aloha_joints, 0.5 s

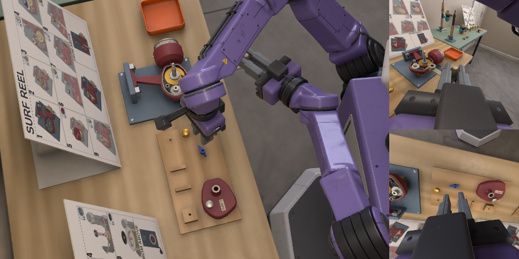R joints 141 25 67 88 97 114 -13, 459 -78 99, 0 1 -100, -51 86 0, 19. L joints 151 4 78 118 -124 -50 132, 351 -232 146, 63 -75 -17, -77 -64 0, 16. Torso joints 464. Base. Camera 491 477 1321, -1 -42 -91, -100 8 -3
[2.641, 0.061, 1.359, 2.057, -2.167, -0.878, 2.307, 0.18, 2.454, 0.429, 1.168, 1.541, 1.690, 1.996, -0.229, 0.20, 0.464, 0.000, 0.000, 0.000]

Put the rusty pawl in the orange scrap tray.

[2.642, 0.061, 1.359, 2.057, -2.166, -0.879, 2.307, 0.00, 2.576, 0.590, 0.999, 1.518, 1.620, 2.124, 0.513, 0.20, 0.464, 0.000, 0.000, 0.000]
